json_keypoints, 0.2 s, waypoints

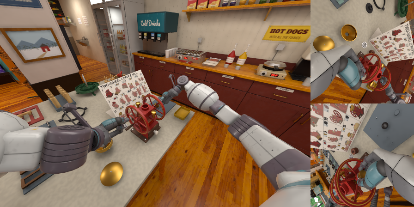R 724 -252 166, -49 87 -2, 38 19 -90, 30, tips 22 32 153, 34 81 155, 9 85 155. L 567 -34 247, 47 -86 -20, -35 -40 85, 0, tips 30 -54 100, 26 -59 153, 8 -55 93. Base. Head -22 37. Camera 211 -31 600, 74 -30 -60, -38 -93 0
{"right": {"points": [781.9, -356.5, 168.1, 714.1, -256.4, 188.8, 733.2, -246.7, 143.3], "thumb": [21.6, 32.3, 153.3], "index": [33.9, 80.7, 154.8], "middle": [9.4, 85.3, 154.9]}, "left": {"points": [510.4, 69.1, 271.4, 563.4, -37.9, 255.3, 570.4, -30.0, 238.4], "thumb": [30.0, -54.0, 100.0], "index": [25.9, -59.4, 153.5], "middle": [8.1, -54.7, 93.4]}, "base": [0.0, 0.0, 0.000], "head": [-0.385, 0.651]}

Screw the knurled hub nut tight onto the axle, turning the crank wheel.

{"right": {"points": [782.4, -357.3, 167.2, 711.9, -258.8, 195.2, 736.4, -246.1, 136.0], "thumb": [20.7, 24.9, 153.2], "index": [32.9, 91.7, 154.8], "middle": [9.4, 90.3, 154.9]}, "left": {"points": [512.1, 69.5, 271.5, 564.4, -37.7, 255.1, 571.5, -29.8, 238.2], "thumb": [30.1, -54.9, 100.1], "index": [25.9, -59.8, 153.4], "middle": [8.1, -54.7, 93.3]}, "base": [0.0, -0.1, -0.001]}
